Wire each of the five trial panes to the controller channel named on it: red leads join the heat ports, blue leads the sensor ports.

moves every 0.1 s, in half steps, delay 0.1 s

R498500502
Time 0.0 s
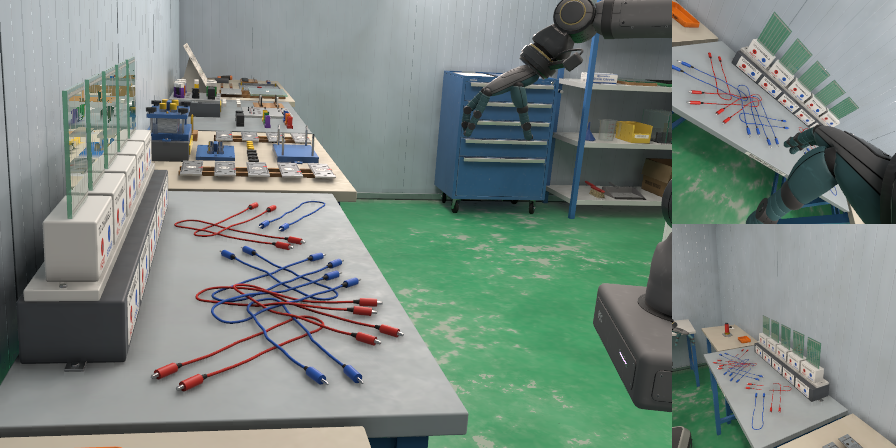C515 R567544566500600500401500514080t513490603i518589604m503590605e660500524

Rm500499500
Ri498500500m500484499
Ri496500500m500463488
Ri496500500m501453468
Ri497500500m502465463
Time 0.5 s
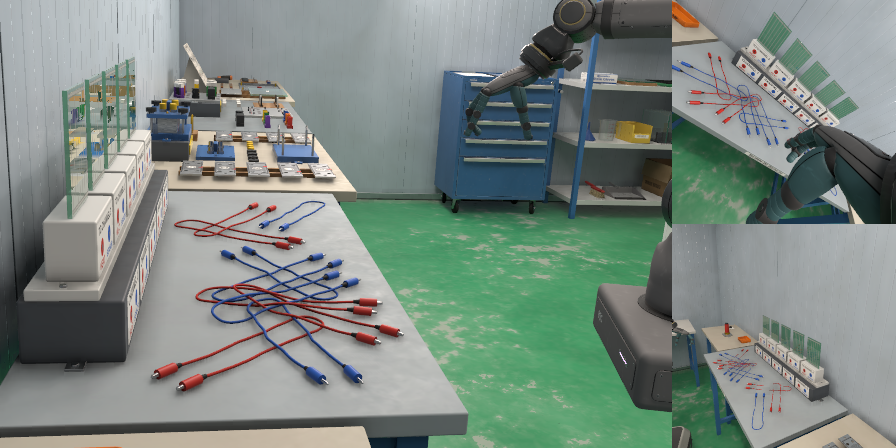C515 R567544566500600500401500514068t513490603i514589604m504552593e660500524

hold
hold
Rm500498494
Rm500500495
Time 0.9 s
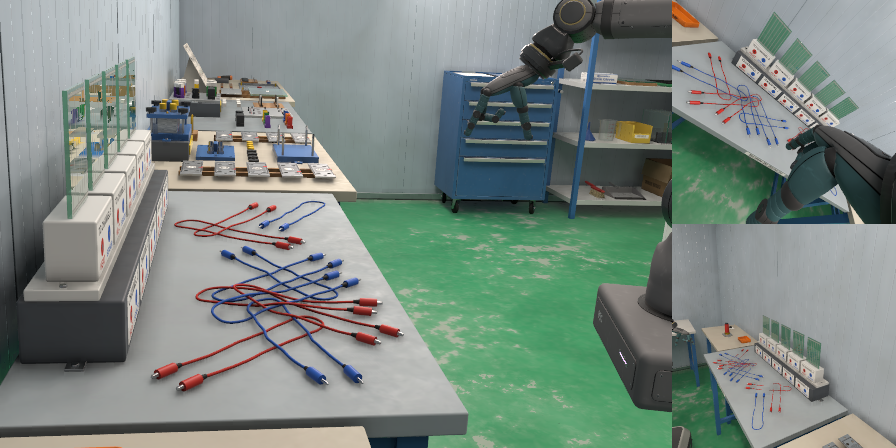C515 R567544566500600500401500514060t513490603i513589604m505537566e660500524

B501498501
B505494502
B510487505
B516480508
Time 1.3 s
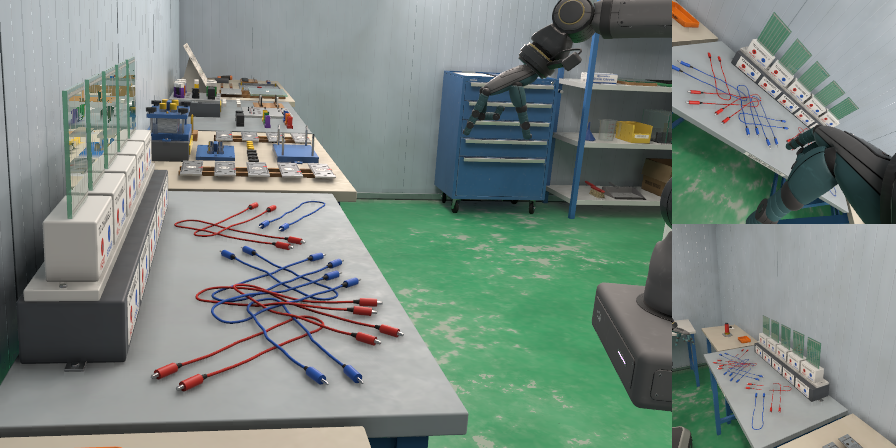C515 R566544567499600500401499513060t513489603i513589604m505537562e659500525

B521473510
B526467512
B530462514
B534457517
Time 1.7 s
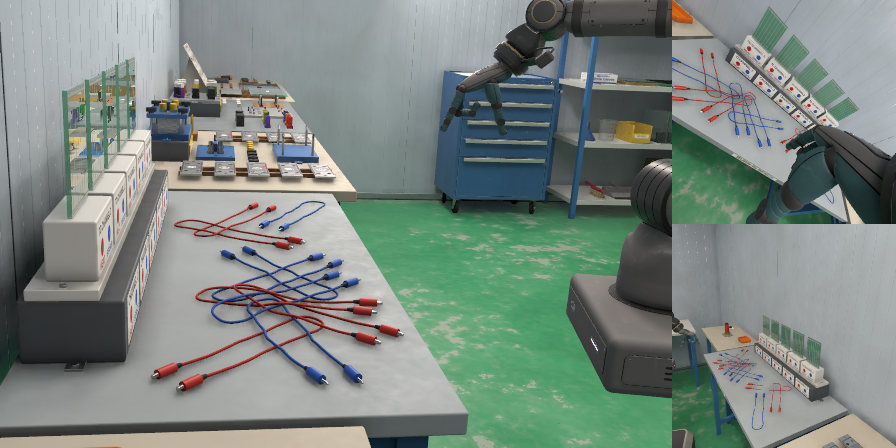C515 R557544577500600500401500510060t513489603i513589604m505537562e652500536

B537453518
B540449520
B543446521
B545443522
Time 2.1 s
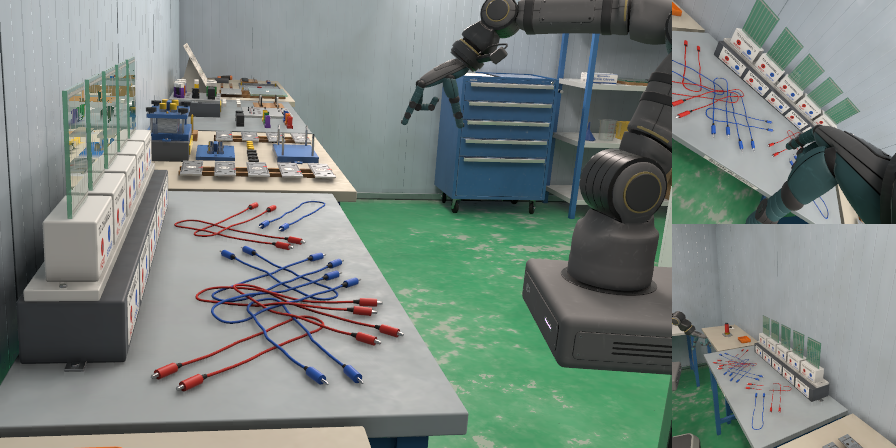C515 R541544594500600500400500505060t513489603i513589604m505537562e639500557

B546441522
B547441523
B547441523
B546442522
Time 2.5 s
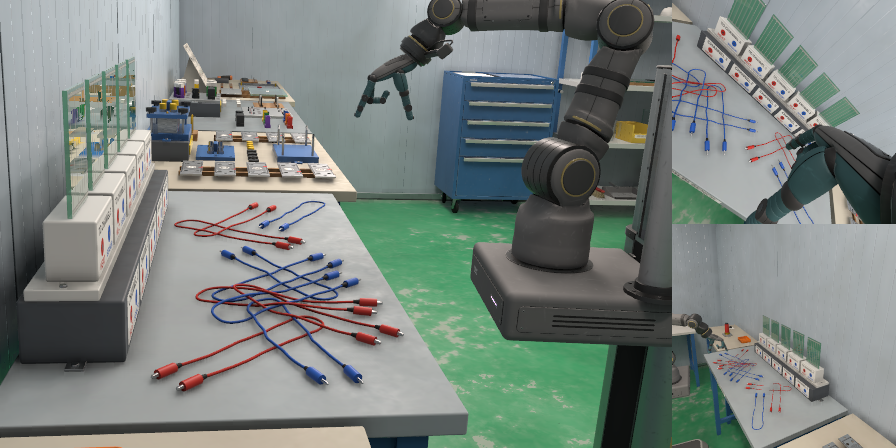C515 R517544615500600500400500497060t513489603i513589604m505537562e615500589

B544444521
B542447521
B540450520
B537453518
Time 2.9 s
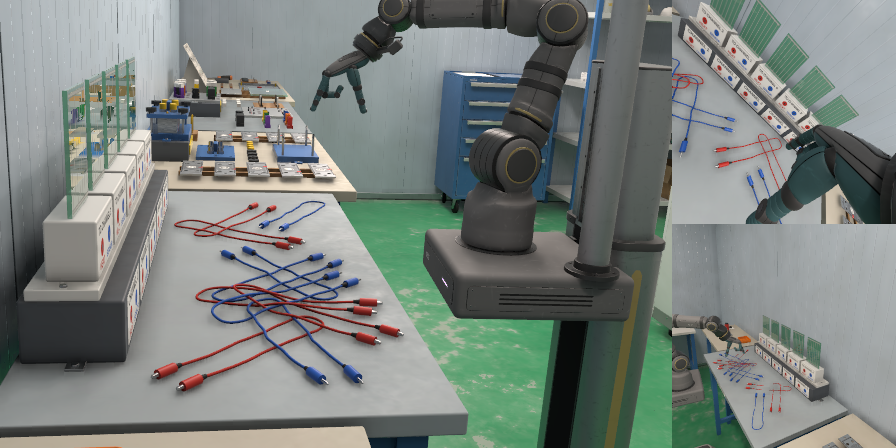C515 R499544630500600500400500492060t513489603i513589604m505537562e601500606

B534457516
B529462514
B525469512
B520475510
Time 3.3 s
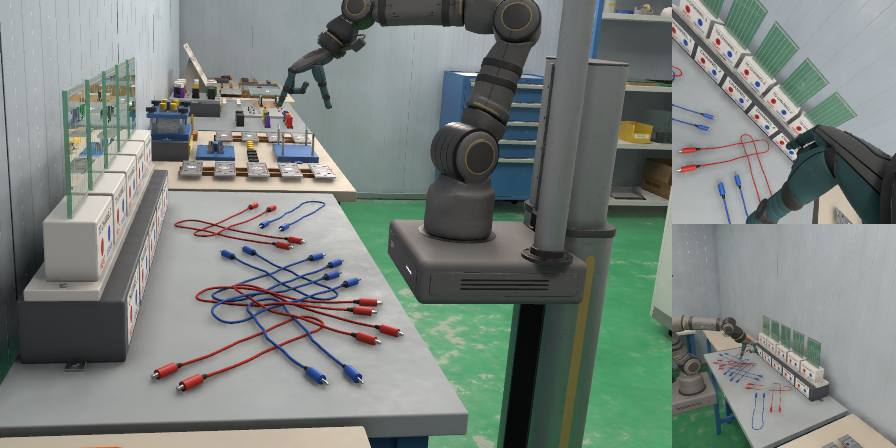C515 R482544642500600500401500488060t513489603i513589604m505537562e584500623

B515481507
B509487505
hold
hold
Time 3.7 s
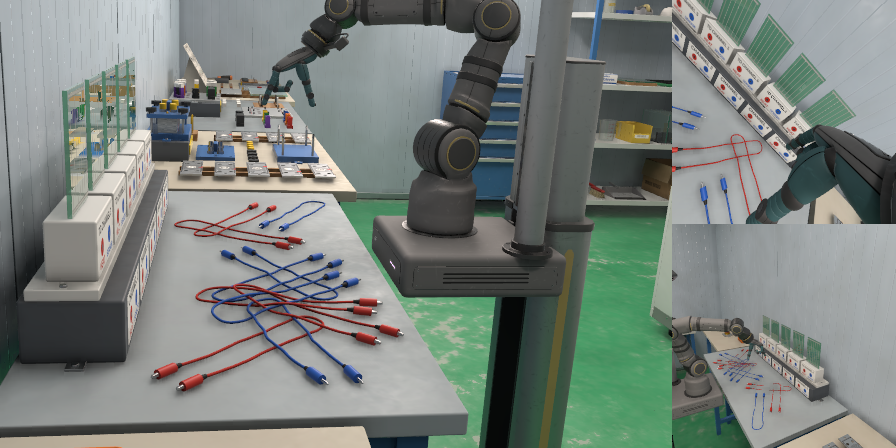C515 R475544646500600500401500486060t513489603i513589604m505537562e576500631

hold
R499502494500492498500t500505501i500496501
R501508488499480496500t500509500i500491499
R506520464496462489500t500511496i500488494
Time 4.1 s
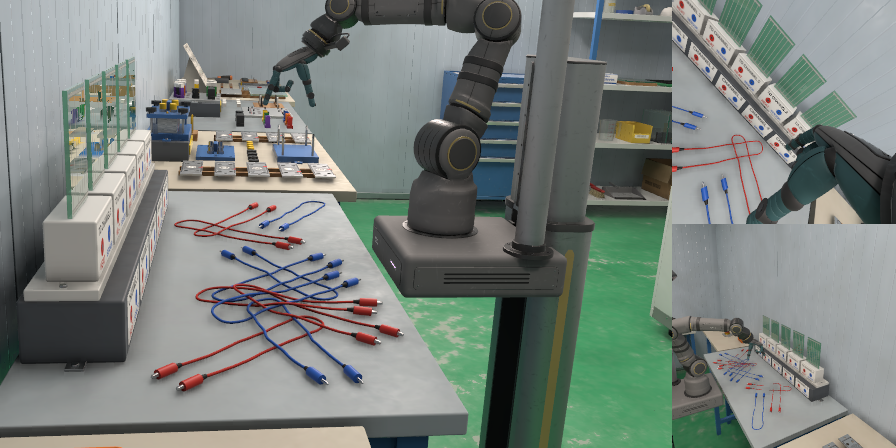C515 R476544645500600500401500484056t513492604i513586605m505537562e576500631

R511532441496446481500t500513489i500486487
R516546416497436475500t500512487i500489488
R520554400500430471500t500511491i500490493
R524558391502430474500t501511495i501490498
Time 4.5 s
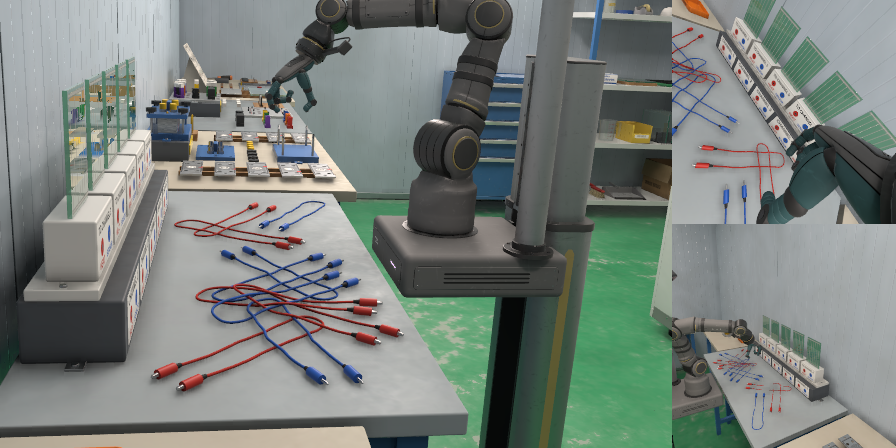C515 R478549636510599500411509456031t513508594i513568592m505537562e573500634

R525560385504432474500t501510498i501490500
R527562383505432479500t501505499i501495500
R528564381504434480500t500501500i500496500
R528564381501434484500i500498500
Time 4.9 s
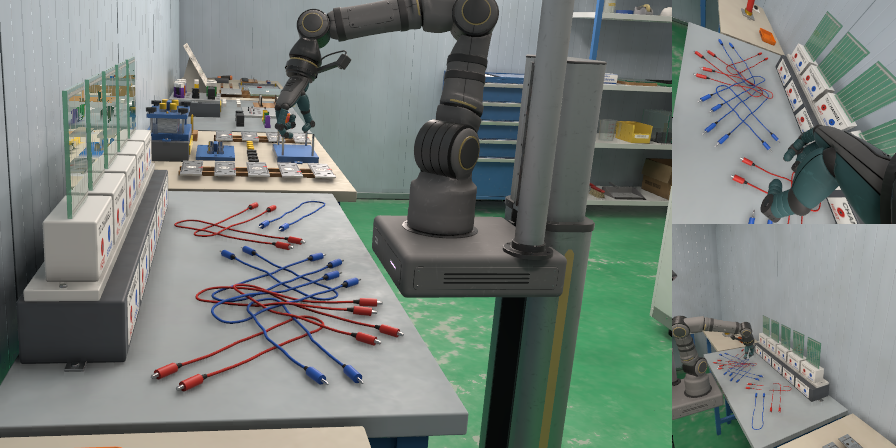C515 R483559617522597509436522426017t514518590i514559592m505537562e565498634

R530564382499436485500t500501500
R530564382497436487500t500504500
R529566384494436489500t500502499i501497499
R529566384493436486500t501509497i502490496m500500498
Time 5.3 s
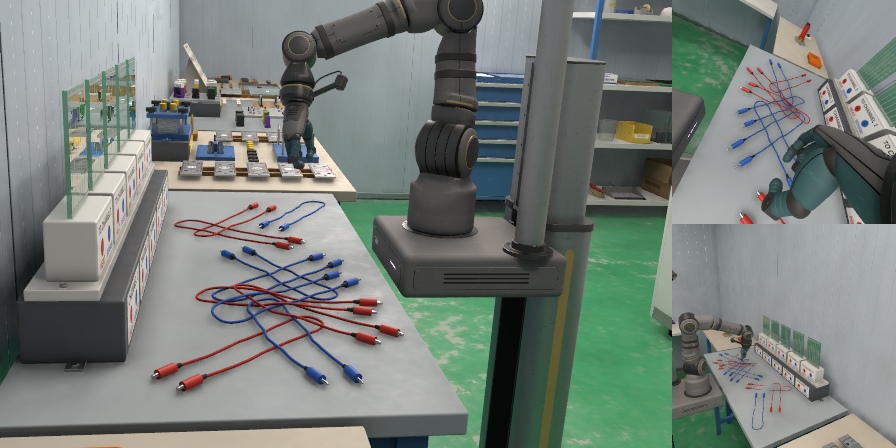C515 R488570598525595518469526408014t514520591i514557592m505537562e555496629

R531566386489438485500t500501500i500499500m500500501
R531564388488438481500t500500501i499503501m500500501
R528564391486438479500e441532340
R527564395485438474500e440548344
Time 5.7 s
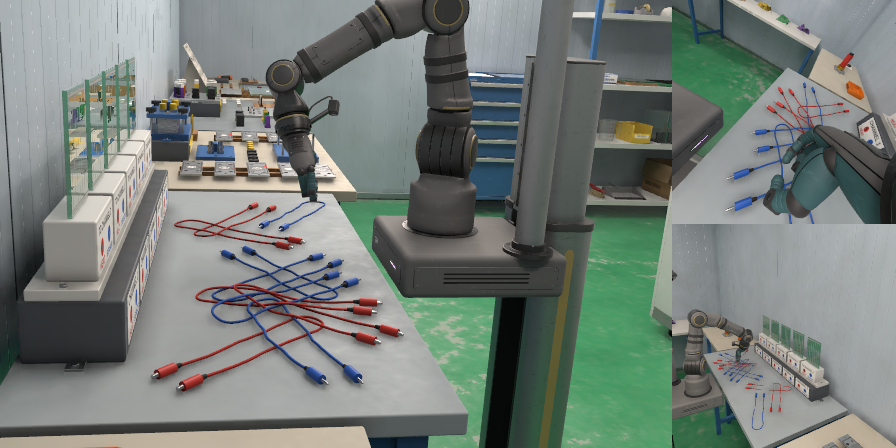C515 R493580579527594523506522403010t514522590i515555591m505537562e545495610

R526564397486438472500
R526562401488440469500
R526562407493440468500
R525560415495442468500
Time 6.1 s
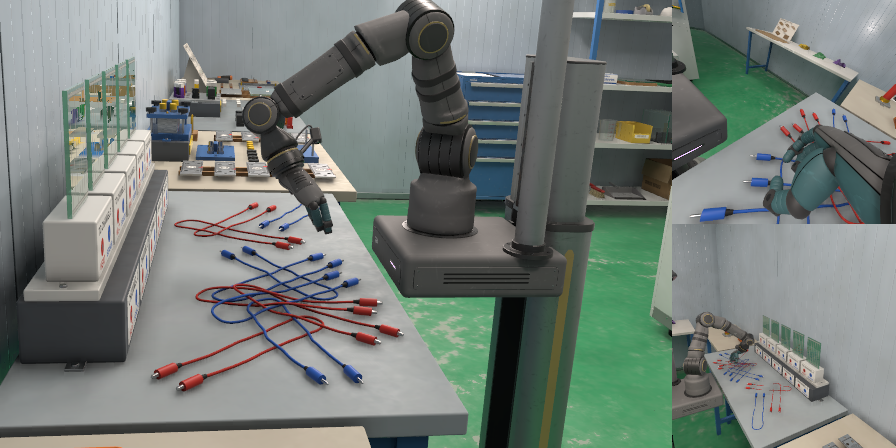C515 R498592561533590529546511412012t514522591i514556592m505537562e532507582

R524556425499444469500
R520546445499450475500
R516536463500458482500
R511522480500472490500e490540469
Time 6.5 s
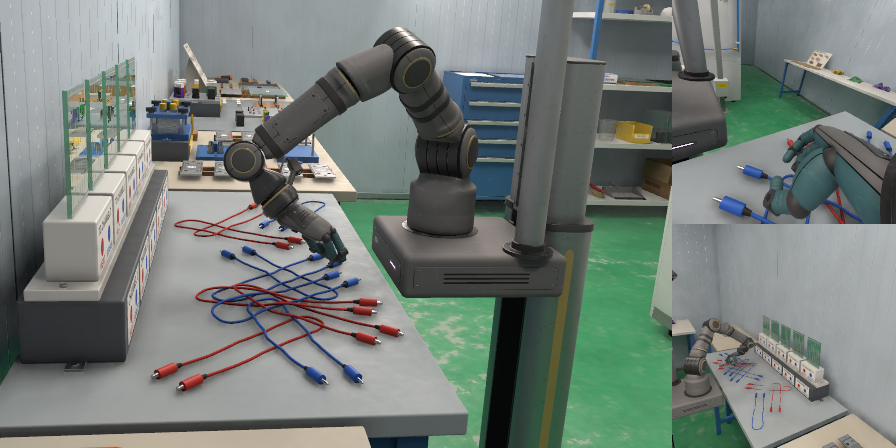C515 R501600550537585539571502430012t514522591i514556592m505537562e525519572

R506512491499482496500
hold
hold
R500500502500500500500
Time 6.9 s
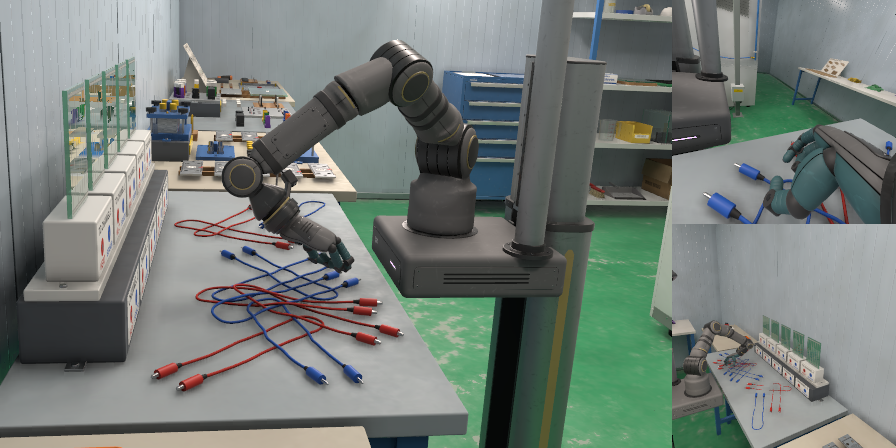C515 R502602549535584541576500435012t514522591i514556592m505537562e525522569

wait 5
R499498506
hold
hold
hold
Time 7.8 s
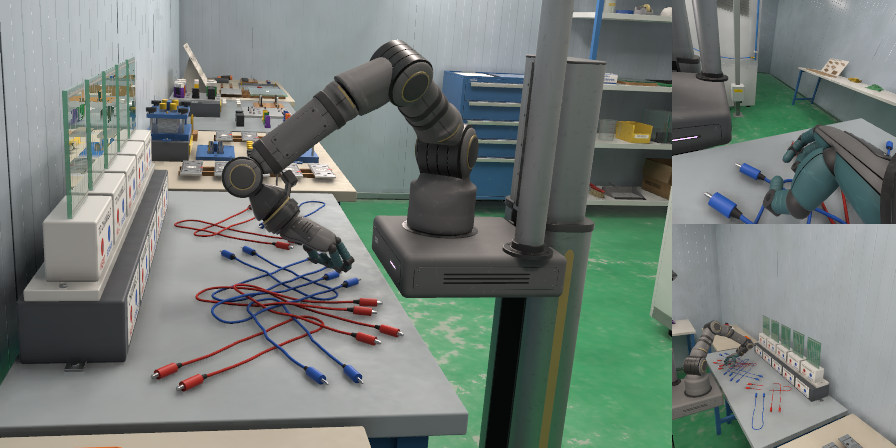C515 R502602549535584541576500435012t514522591i514556592m505537562e525522569

hold
R506502510
R515508518
R525518528
R529528535
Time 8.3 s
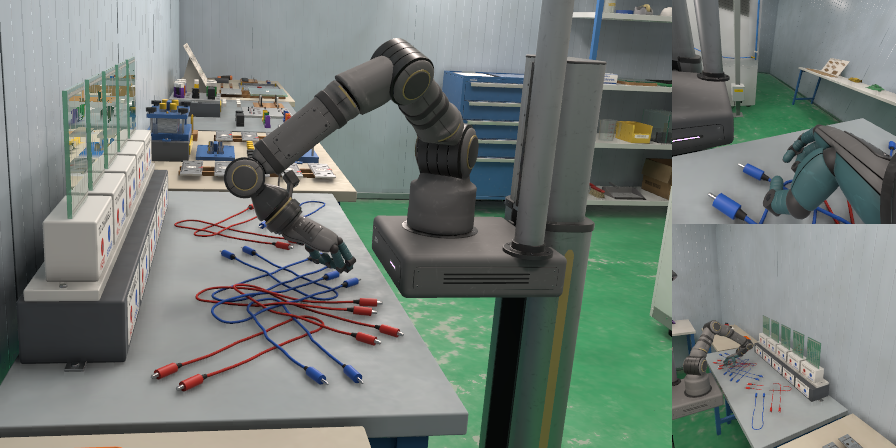C515 R503602551535584541576500435012t514522591i514556592m505537562e526521570

R526540532
R521544525
R511538515
R506528510
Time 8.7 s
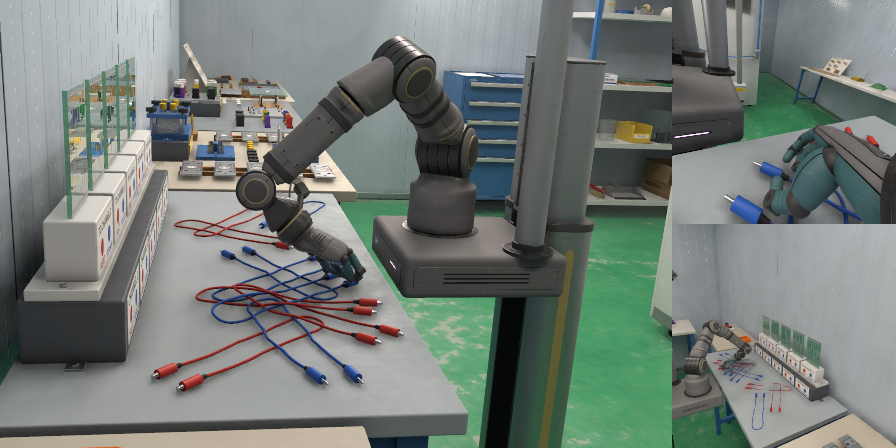C515 R508609555535584541576500435012t514522591i514556592m505537562e526521570

hold
R500506502500502500500
hold
Rt500503500i500497500
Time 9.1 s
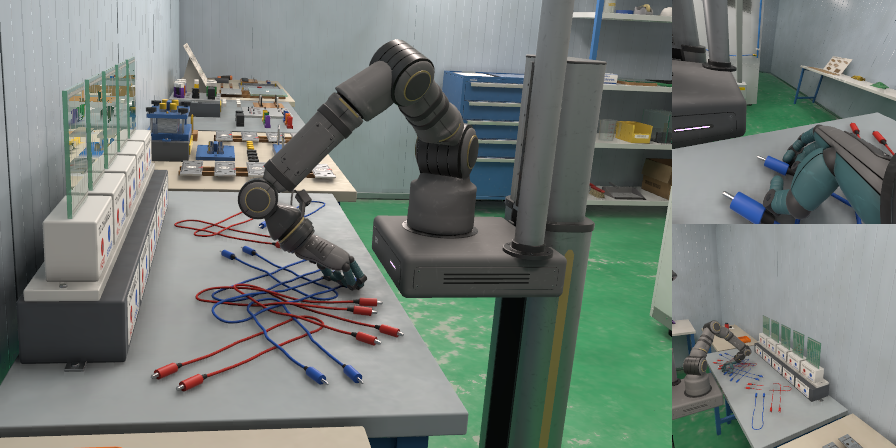C515 R508611556535584541576500435012t514522591i514556592m505537562e526522569

Rt501505500i501495500
hold
Ri500495500
Rt500502500i500495500
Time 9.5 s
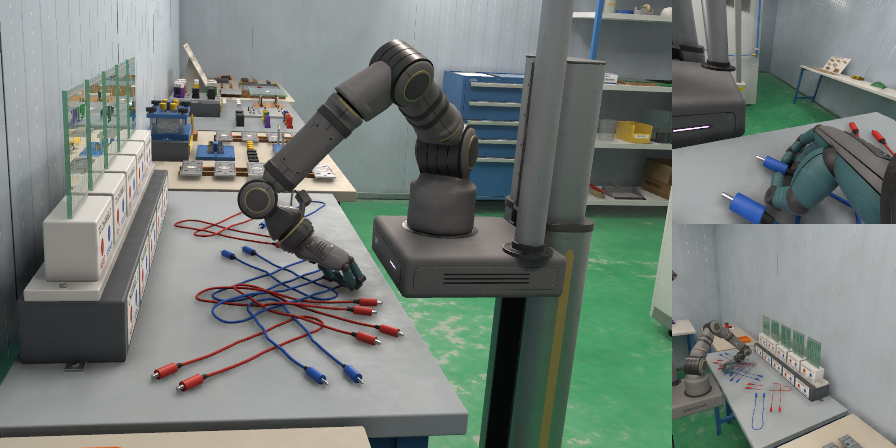C515 R508611556536584541576500435005t515526591i515552592m505537562e525522569

Ri501495500
Rt499499500i500499500
Rt500502498i501497498m500500499
Rt501506496i501494496m500500497
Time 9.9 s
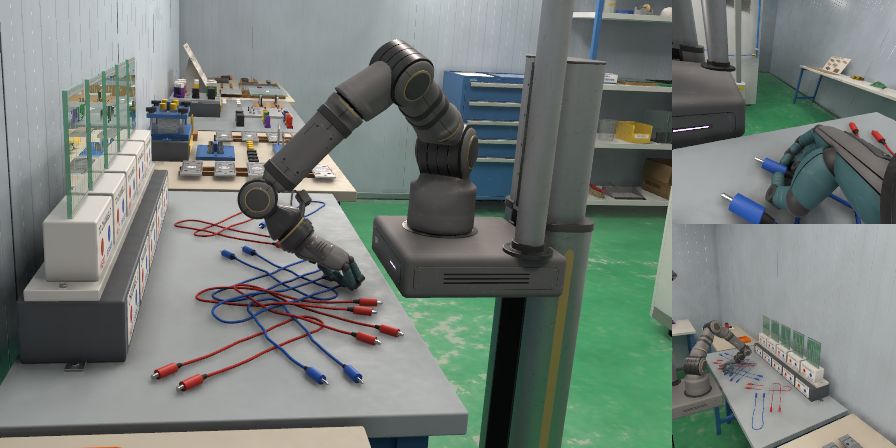C515 R508611556536584541576500435004t515526591i515549592m505537562e525522569

Rt501509495i501491495
Ri501492496m500500497
Rt501509496i502490495m500500497
Rt501508497i502492496
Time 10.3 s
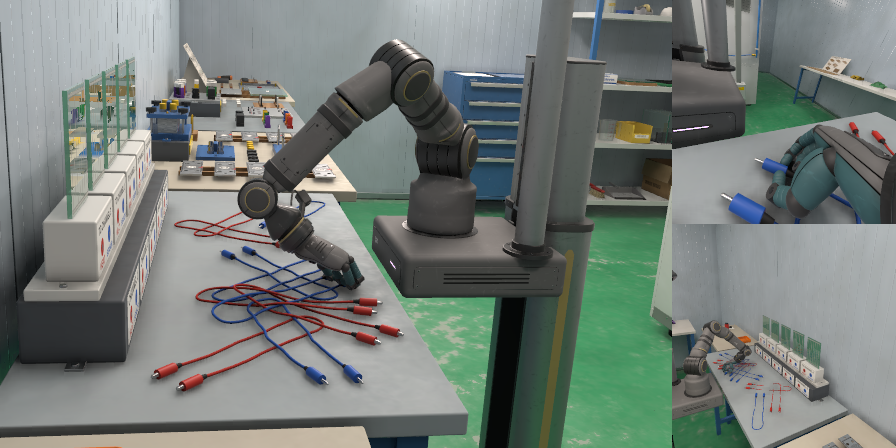C515 R508611556536584541576500435002t515528590i515548591m505537559e525522569

Rt500505498i501495497m500500497
Rt500504499i500496498
Rm500500498
Rm500500498
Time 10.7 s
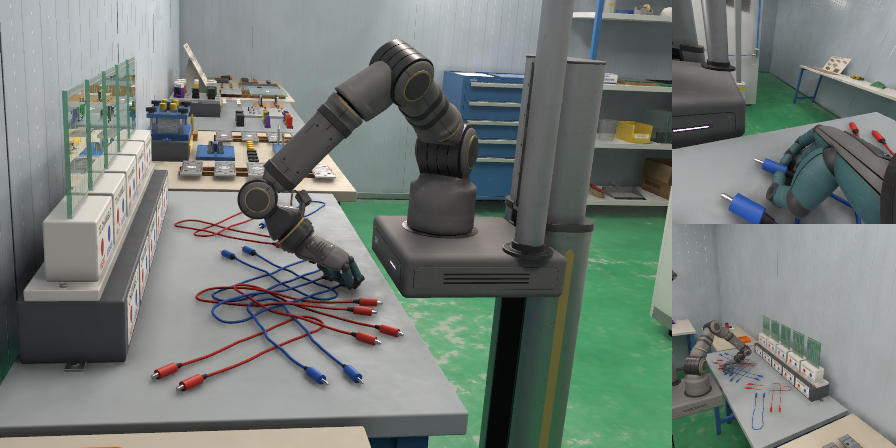C515 R508611556536584541576500435002t515527590i515548592m505537556e525522569

R499496504500502500500t501507497i501493497
R497492503500510500500t501508496i501492496m500501498
R492484507501522504500i502492495
R488476510502538509500t501510496i502490495e512470521
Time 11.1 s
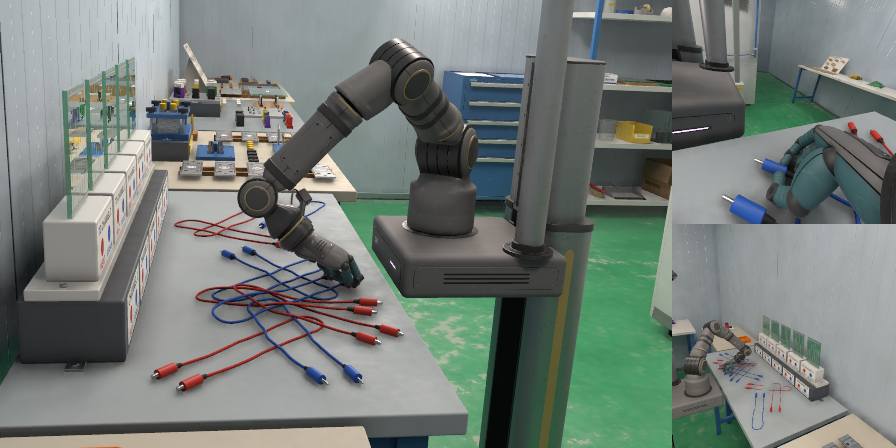C515 R508611556537584540574500433002t515527590i515548592m505537553e526521569

R479468514503554515500e520454531
R469462520506568522500t501508497i501492496e530444541
R460460524511578527500t501508496
R455462527516582528500
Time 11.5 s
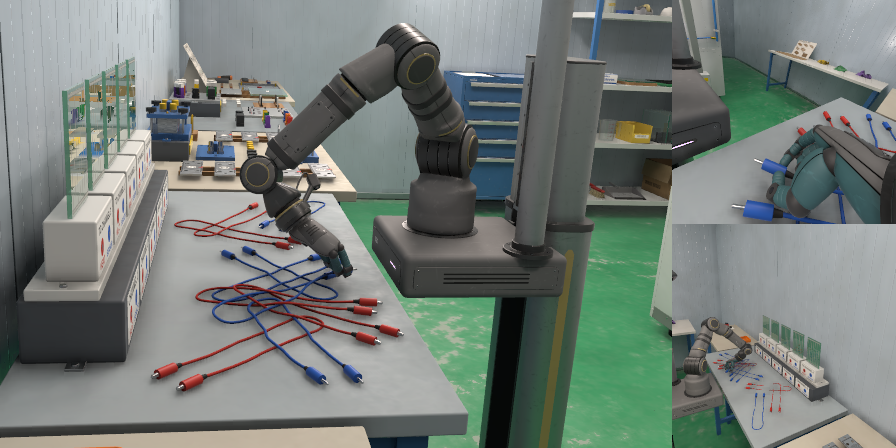C515 R505606558540587531550508414002t515527591i515548592m505538553e528515574

R451464526521584527500t502510495i502490494
R449466528523584525500t502512494i503489493
R447470529524584522500e544460542
R444472531525586518500t501508496i502492495e540470531
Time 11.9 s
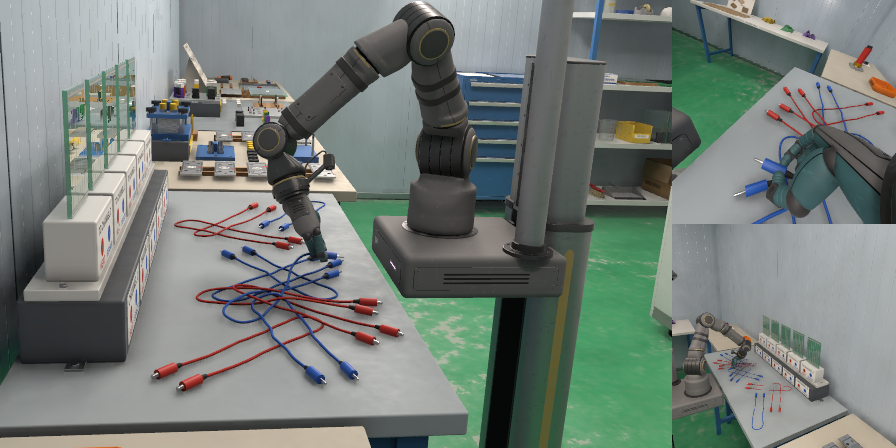C515 R497600562539590522503523403002t515528591i515547592m505538553e535506583

R440476530526586514500
R438478532525588509500
R436482531523588505500
R435484533520588502500t501509496i501491495
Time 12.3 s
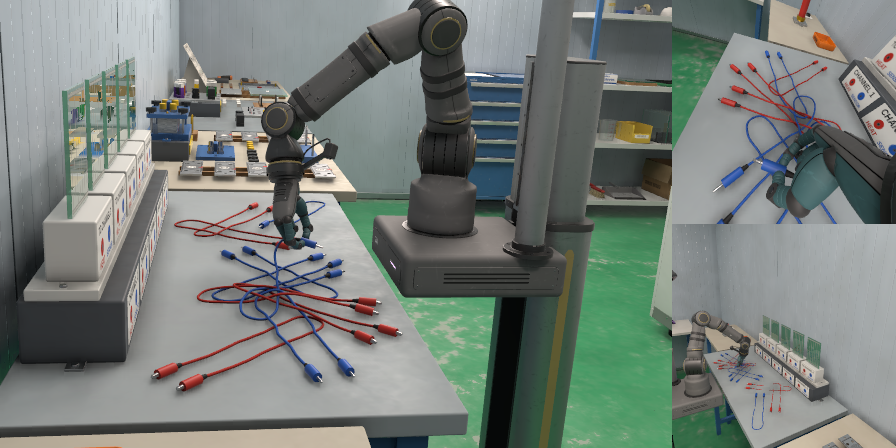C515 R487596566541590515456535417002t515527591i516548592m505538553e541502587

R433486535516590501500t502509496i501491494e509510475
R433488535512590501500e505516466
R433490537508592500500e500522463
R433492537504590501500e494524464
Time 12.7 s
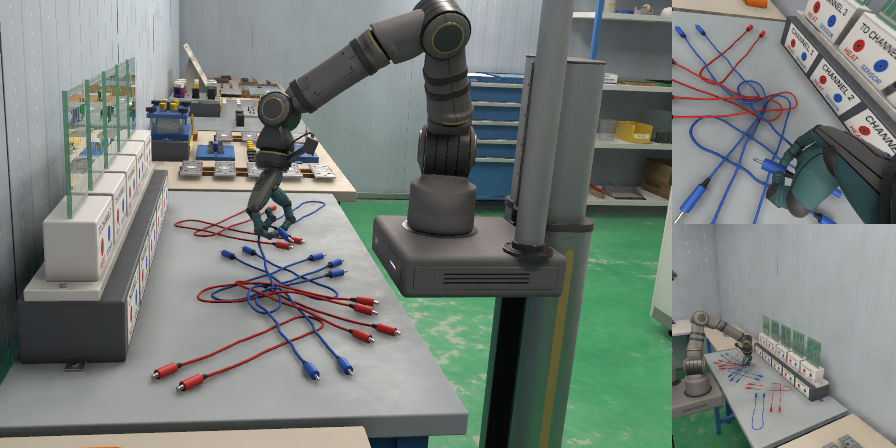C515 R477594571545589501422540453002t515527591i516547592m505538553e542503584

R433494537500592502500e491524465
R435498537497590505500e491524465
R435500537494592509500e493526466
R437504535493590513500e498528463
